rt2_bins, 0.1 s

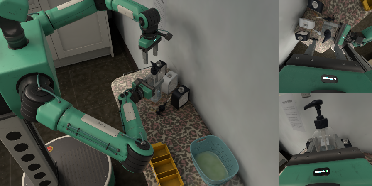R 608 -66 918, 90 44 0, 44 -90 0, 56. L 586 -49 1047, -1 0 -100, -85 -52 1, 64. Base. Camera 235 -1018 1882, 19 67 -72, 94 -34 -6

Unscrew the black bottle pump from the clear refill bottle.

0 126 135 128 128 128 129 140 128 128 128 128 128 128 107 128 128 128
